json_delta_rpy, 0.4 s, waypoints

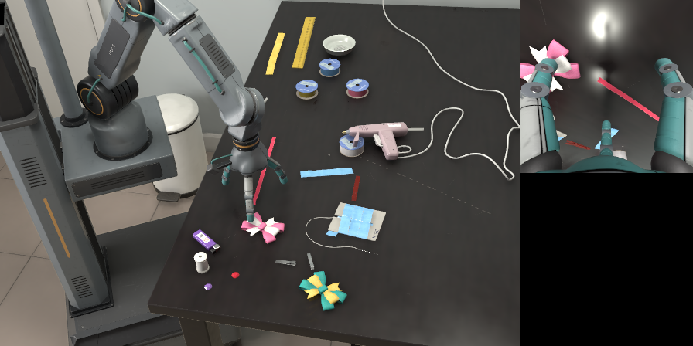R 340 -352 793, 0 0 -100, 33 94 0, 142, tips 0 -82 147, 71 41 147, -71 41 146. Camera 137 -1488 1878, 14 73 -66, 96 -27 -9

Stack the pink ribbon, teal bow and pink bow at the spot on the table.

{"arm": {"position": {"x": 4.6, "y": -25.4, "z": 46.5}, "rotation": {"roll": -0.5, "pitch": -1.7, "yaw": -5.8}, "grip": 0.84, "thumb": {"thumb_x": 0.0, "thumb_y": 15.3, "thumb_z": 0.0}, "index": {"index_x": -14.4, "index_y": -7.9, "index_z": 0.0}, "middle": {"middle_x": 14.5, "middle_y": -8.5, "middle_z": 0.2}}}
